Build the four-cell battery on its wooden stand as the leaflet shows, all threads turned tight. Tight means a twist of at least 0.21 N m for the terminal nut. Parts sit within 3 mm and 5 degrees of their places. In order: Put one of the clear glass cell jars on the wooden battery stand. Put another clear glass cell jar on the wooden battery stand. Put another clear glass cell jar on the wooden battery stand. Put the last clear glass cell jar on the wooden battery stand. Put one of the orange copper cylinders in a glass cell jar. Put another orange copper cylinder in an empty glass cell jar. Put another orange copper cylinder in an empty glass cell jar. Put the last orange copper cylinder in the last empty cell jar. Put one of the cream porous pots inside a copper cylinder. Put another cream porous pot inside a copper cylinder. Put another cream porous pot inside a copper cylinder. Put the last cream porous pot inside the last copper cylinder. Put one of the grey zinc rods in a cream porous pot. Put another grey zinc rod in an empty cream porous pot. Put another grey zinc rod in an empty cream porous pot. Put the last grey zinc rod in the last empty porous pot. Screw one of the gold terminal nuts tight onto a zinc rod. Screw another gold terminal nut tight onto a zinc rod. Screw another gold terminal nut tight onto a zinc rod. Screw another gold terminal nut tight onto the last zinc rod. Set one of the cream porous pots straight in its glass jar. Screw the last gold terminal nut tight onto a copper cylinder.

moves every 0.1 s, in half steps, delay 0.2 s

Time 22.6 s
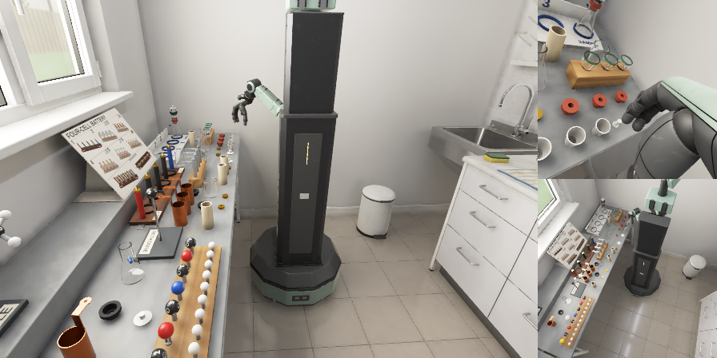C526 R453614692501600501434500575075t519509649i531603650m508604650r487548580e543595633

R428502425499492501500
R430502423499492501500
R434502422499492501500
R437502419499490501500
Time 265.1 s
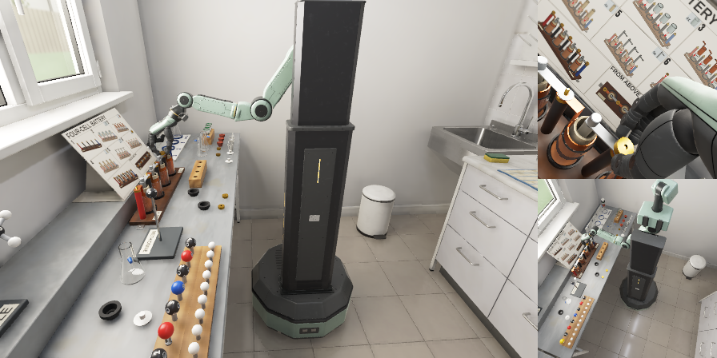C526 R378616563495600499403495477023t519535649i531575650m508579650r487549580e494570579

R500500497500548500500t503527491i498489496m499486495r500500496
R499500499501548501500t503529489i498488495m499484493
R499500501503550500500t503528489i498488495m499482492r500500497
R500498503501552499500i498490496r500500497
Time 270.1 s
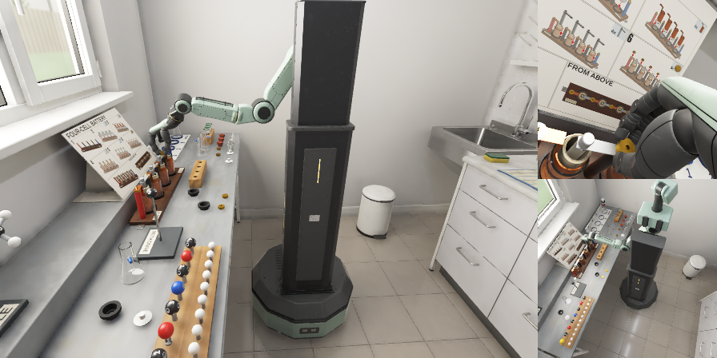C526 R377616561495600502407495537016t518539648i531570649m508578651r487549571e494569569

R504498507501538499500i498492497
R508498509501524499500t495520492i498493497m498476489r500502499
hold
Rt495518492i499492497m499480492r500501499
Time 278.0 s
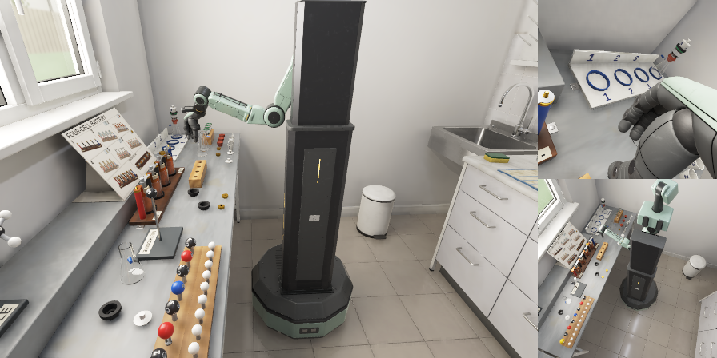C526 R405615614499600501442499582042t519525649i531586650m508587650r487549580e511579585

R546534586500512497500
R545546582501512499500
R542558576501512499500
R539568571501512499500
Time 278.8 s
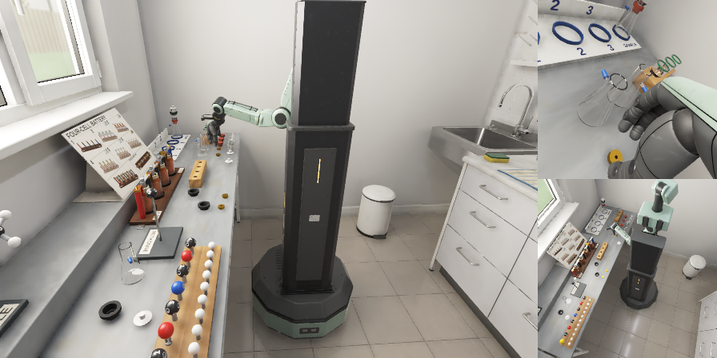C526 R424635648501600499458501591042t519525649i531586650m508587650r487549580e521582592

R504510510
hold
hold
R501500499
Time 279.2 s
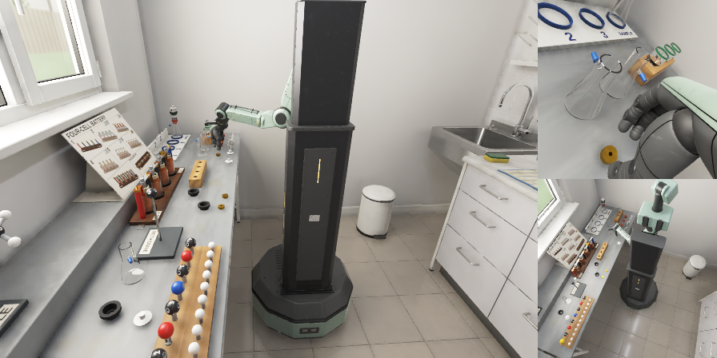C526 R426640652501600500460501591042t519525649i531586650m508587650r487549580e521582593

hold
R500506500
R500512500
R500524500500500503500
R500536500
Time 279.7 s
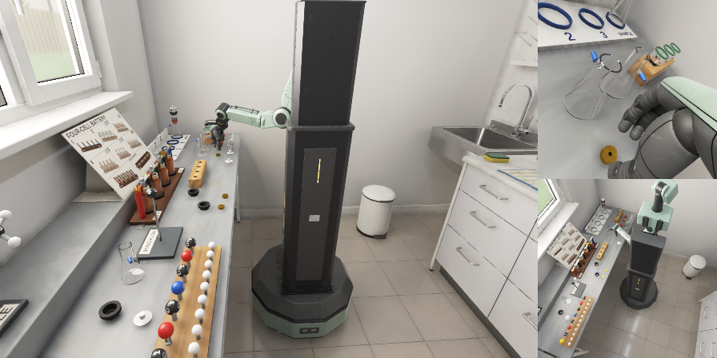C526 R426641652501600500460501591042t519525649i531586650m508587650r487549580e521582593

R500540500501500501500
R500534500t500503500i500498500m500499500
R500526500t500507500i500495500m500496500
R500518500i500494500m500495500
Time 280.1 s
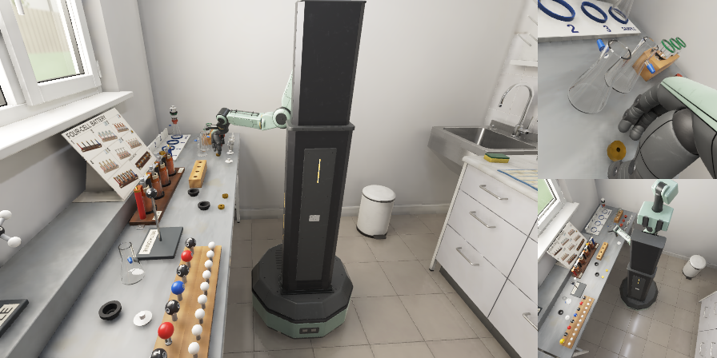C526 R426649652500600500459500591042t519525649i531586650m508587650r487549580e521582593

R500508500t500506500i500494500m500495500
Rt500505500i500494500m500495500
Rt500505500i500494500m500495500
Rt500505499i500494499m500495500
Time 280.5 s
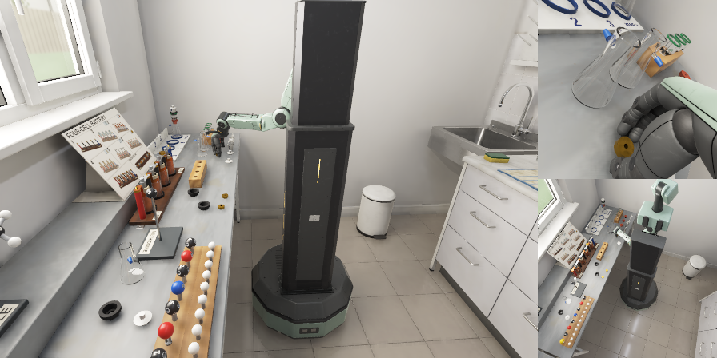C526 R426652652500600500459500591028t519533649i531579650m508581650r487549580e521582593

Rt500506499i500494499m500495500
Rt500504499i500498500m500499500
Rt501512497i499496499m500497498r500500498
Rt502519494i498492497m500493496r500500496
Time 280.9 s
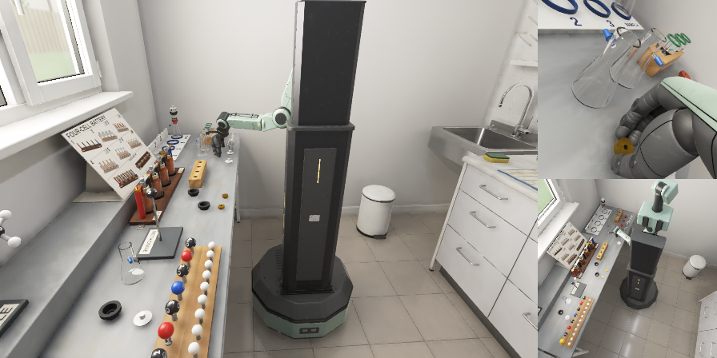C526 R426652652500600500459500591020t519535649i531574650m508576650r487549580e521582593

Rt502521493i498490496m500491496
Ri498489497r500500496
Rr500500497
R500490497r500500497
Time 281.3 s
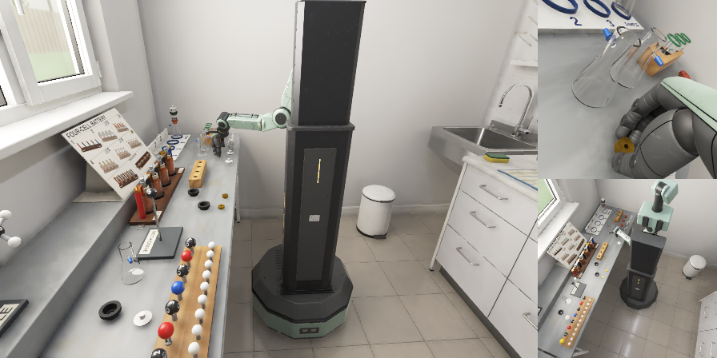C526 R426652652500600500460500591018t520538648i531574650m508576649r487549576e521582593

R500478492500496500500t502519494r500501497
R496458476500490500500
R492442460500484500500i499489496r500501497
R485434442500476500500
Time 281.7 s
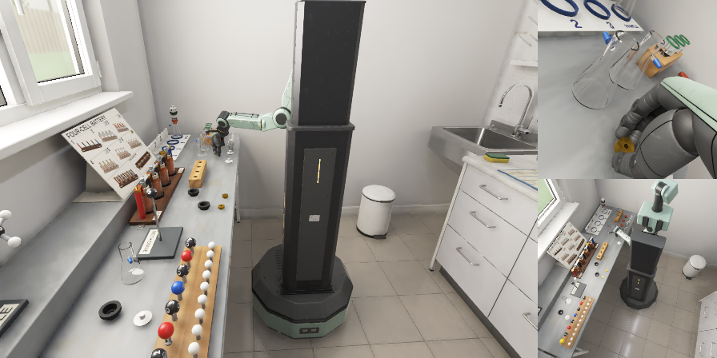C526 R426649651500600500458500591018t520538648i531574650m508576649r487549571e523582592

R479434428500470500500r500501497
R472432421500466500500
R469432421499464499500
R465434425497462500500
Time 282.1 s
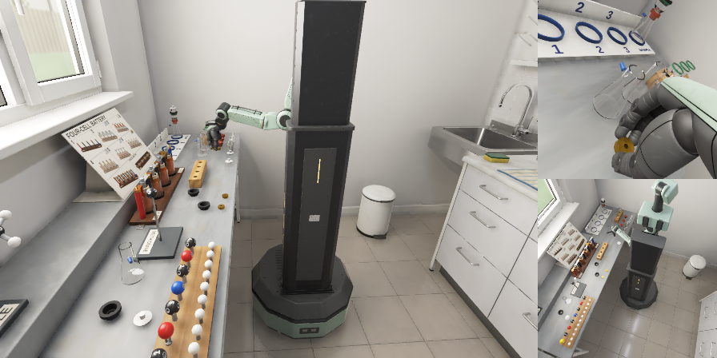C526 R422634637499600501441499581018t520538648i532574650m508576649r487551568e526583588

R458438426497462500500
R454450428499462499500
R449460432499462499500
R444470438499462501500
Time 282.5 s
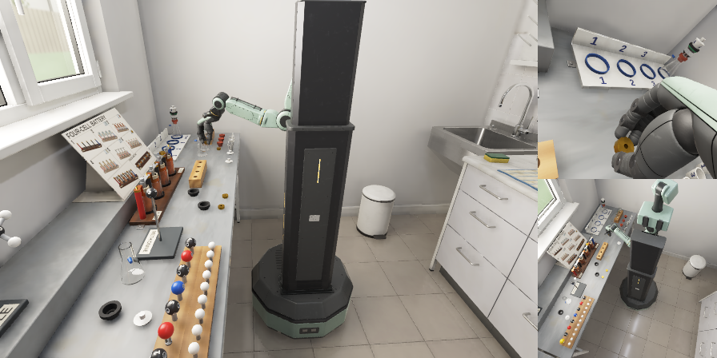C526 R414620620500600501421499561018t520538648i532574650m508576649r487551568e522582587

R439476439499462501500
R435478443497462500500
R431478447497462500500
R427480452499462501500
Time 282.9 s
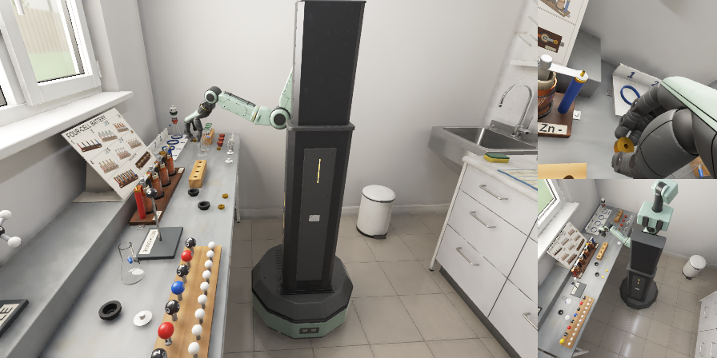C526 R402614606500600501406500535018t520538648i532574650m508576649r487551568e512579587

R424480455499464501500
R427484460499466501500
R435492469499470501500
R453498481499480501500
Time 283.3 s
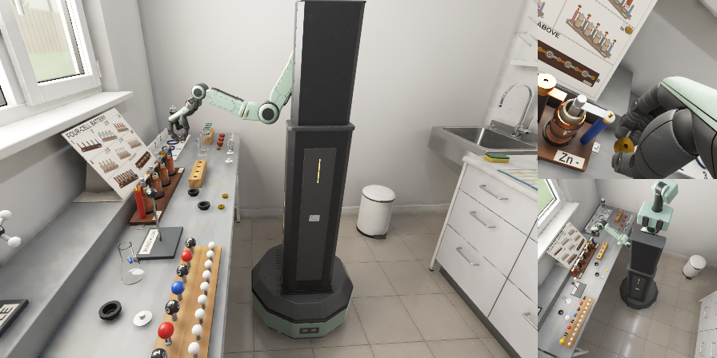C526 R385610595500600500400500507018t520538648i532574650m508576649r487551568e497571588

R470500490499488501500
R487500496
hold
R500500500
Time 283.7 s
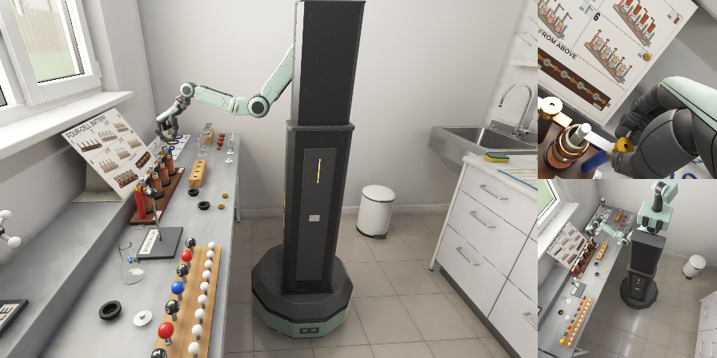C526 R376610591500600500400500493018t520538648i532574650m508576649r487551568e490567588

hold
hold
R499506501
R499512501
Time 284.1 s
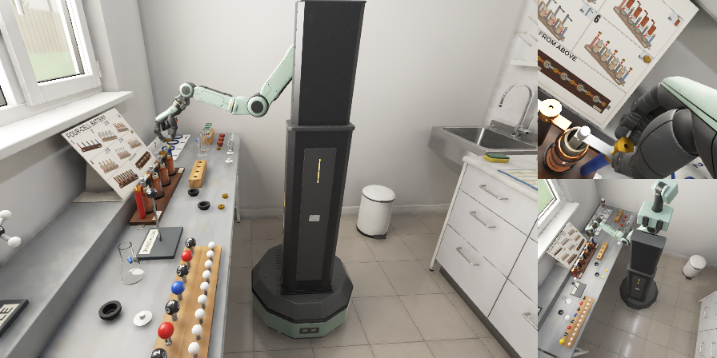C526 R376610591500600499400500493018t520538648i532574650m508576649r487551568e490567588

R499514501
R499514501
R500514500
R500514500
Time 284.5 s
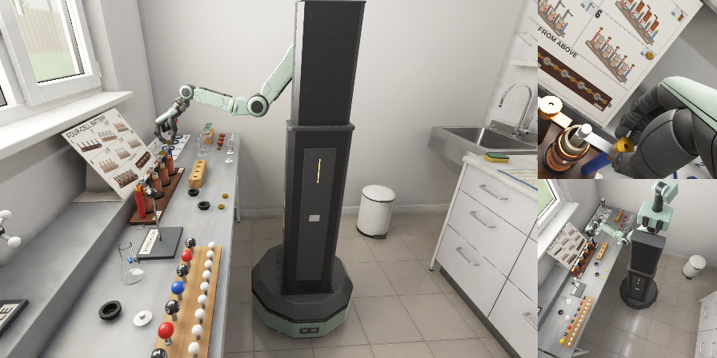C526 R376613592500600499400500493018t520538648i532574650m508576649r487551568e490567588

R500512500
R500508500501500501500
R500504500
hold
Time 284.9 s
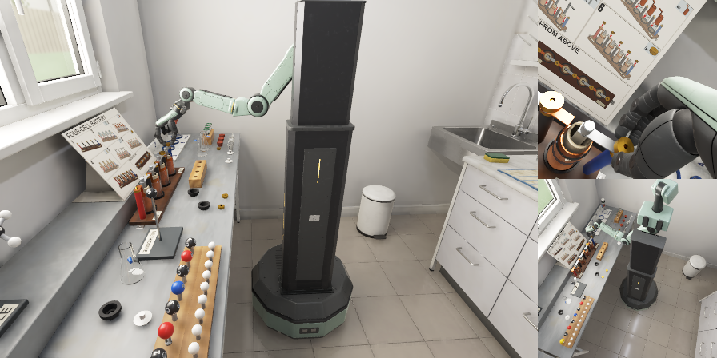C526 R376615591500600500400500493018t520537648i532573650m508576649r487551568e491567588

hold
Rt501511497i498494498m500495498r500501500
R500504500t500501500i500499500m500499500r500501500
Rt500499500i500501500m500501500r500499500
Rr500499500
Ri500501500m500501500
Rt500500499i500501500m500501500
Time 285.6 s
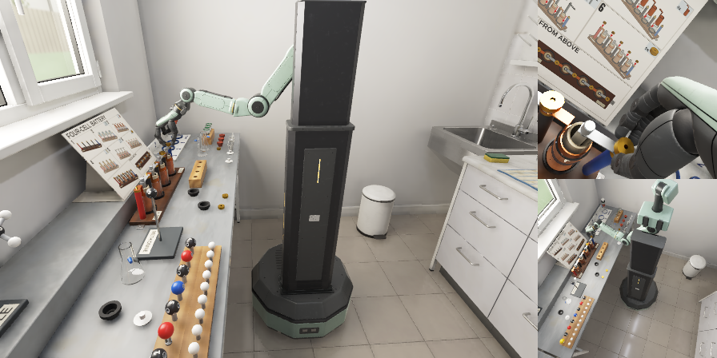C526 R375615591499600500400499493021t519535649i532575650m508577649r487551568e491567588

Rt500497500i500504500m500504500
R500500514
R496500541i500503500m500502500r500500502
R487500544501500499500i500502500r500499505
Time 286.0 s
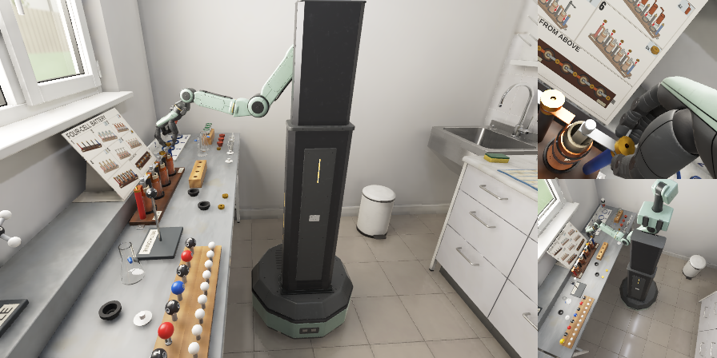C526 R376616592499600500400499493026t519534648i532578650m508580649r487551567e491567589

R475500511m500498500
R470498476m500499500r500499506
R483498452i499500500r500499506
R500498443
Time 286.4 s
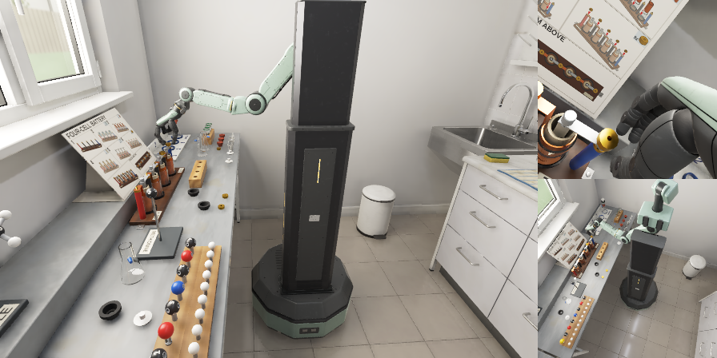C526 R372616597500600500400500493029t519532649i532580650m508580649r487549572e486563590

R511500441t509505500
R521498451499500501500t514511500
R538498476t509513499
R545504506t501503500r500500501
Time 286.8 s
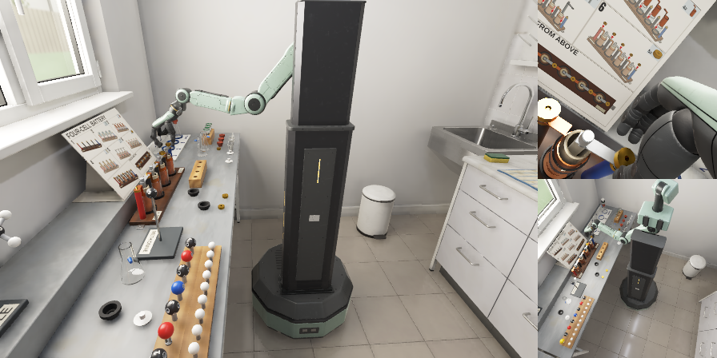C526 R373616587500600501400500493033t518528649i531580650m508580649r487549578e488566586

R532500533t498499500
R515498550t497498500r500500501
R504502564r500500501
R493504561t499499500m497486497
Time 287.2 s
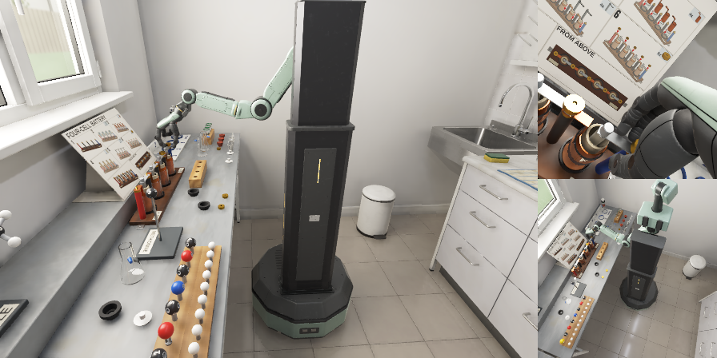C526 R379615587499600500400499492033t521533649i531580650m510590652r487549578e494570587

R480504551i498494499m498486497
R470502527i498490498m500496499
R462498496i499494499m501501501
R466500466i500499500m501503501
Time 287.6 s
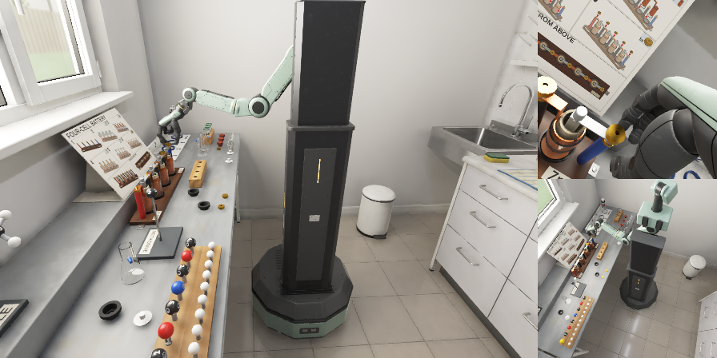C526 R376616599500600500400500493028t520532649i531581650m507577649r487549579e489566591

R482500448i500501501
R499498445i500502500
R511500443t509505500m500501500
R523498452t514512500
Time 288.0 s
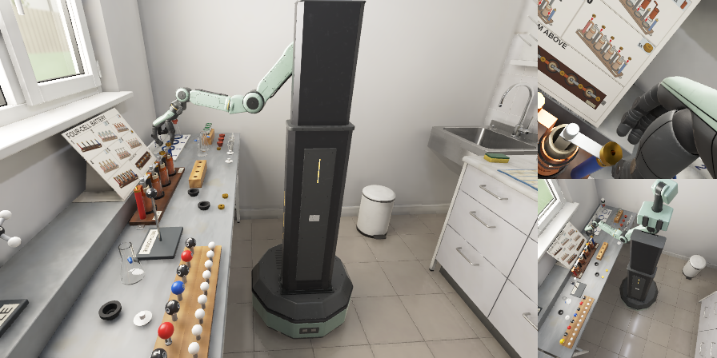C526 R371616593501600501400501493035t509525649i531580650m508580650r487549579e486564588

R537498475t510513498
R545504506t501503499
R534502534t498499500
R515498550t497497501
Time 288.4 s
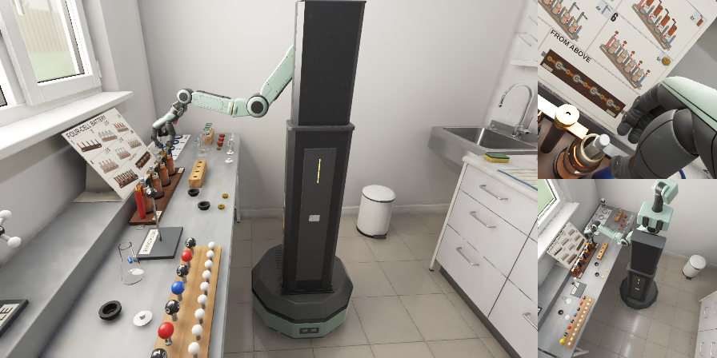C526 R377616584500600501400500493027t523535648i530580650m508580650r487549579e493569585

R503502565m498493498
R491504562m497486496
R479504549i498493499m498486496
R469502525i498489499m500497500
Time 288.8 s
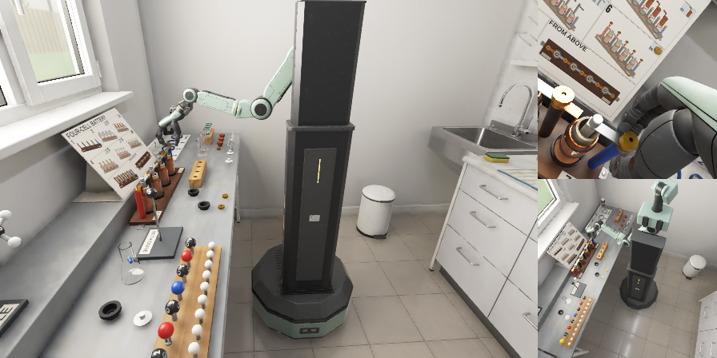C526 R378616594499600500400499492036t520532649i533589651m508585651r487549579e493569590

R463498494m501502501
R466500466i501500500
R482500448i500502500
R500498446i500502500
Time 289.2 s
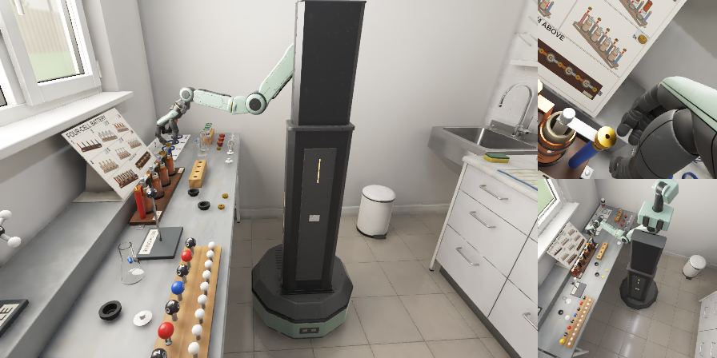C526 R372616597500600500400500493028t520532649i530578650m508579650r487549579e486563590

R511500443t509506499
R521500453t513512499
R537498475t508513498
R545502506t501503500
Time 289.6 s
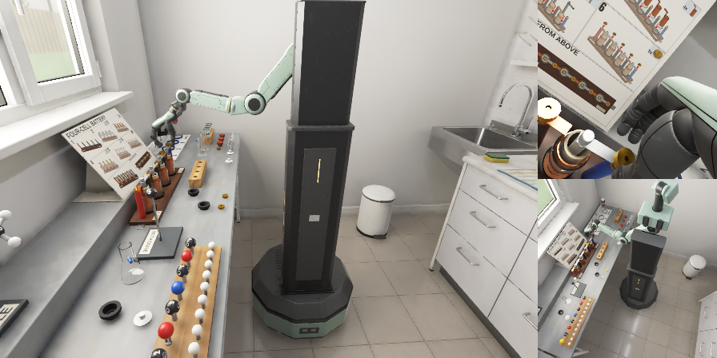C526 R373616587500600500400500493033t518528649i531580650m508580650r487549579e488566586

R534500534t498499500
R515500550
R503502565
R491504562m498486497
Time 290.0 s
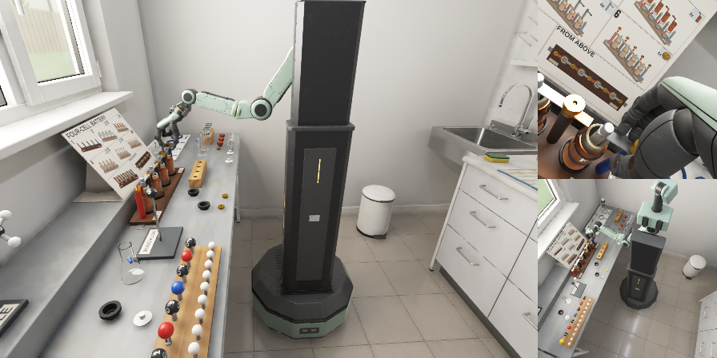C526 R379615587499600500400499492033t521533648i531580650m510590652r487549579e494570587

R480504551i499494499m498486496
R470502527i498490498m499497499
R463496494m500502500
R466498466i500499500m501503501
